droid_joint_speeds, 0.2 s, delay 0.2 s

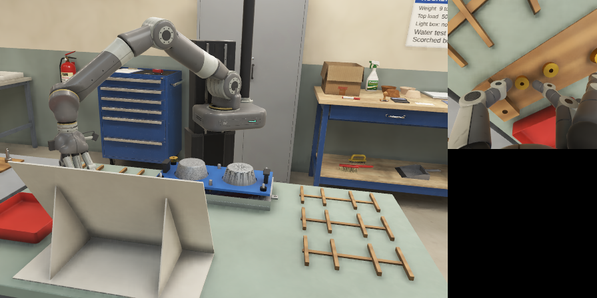R joints 68 53 -6 75 -8 62 -116, 278 -632 36, 3 1 -100, 92 38 4, 40, tips 0 -32 176, 30 125 157, 0 31 178, -30 120 161. Torso joints 781. Base. Camera 1504 -611 549, -87 37 -32, 38 92 4

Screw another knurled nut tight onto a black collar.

[0.00, 0.00, 0.00, 0.00, 0.00, -0.01, 0.00, 0.75, 0.000, 0.014, 0.000, 0.000, 0.000, 0.000, 0.000, -0.007, -0.001, 0.000, 0.000, 0.000, 0.000, 0.000, 0.000, 0.00]
